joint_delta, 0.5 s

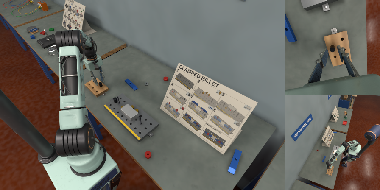R joints -52 50 5 76 -4 54 -32, 374 489 70, -1 0 -100, -100 0 1, 39. Torso joints 407. Base. Camera 13 -418 869, 43 54 -73, 73 -68 -7

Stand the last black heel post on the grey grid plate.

R500510500503499486501500
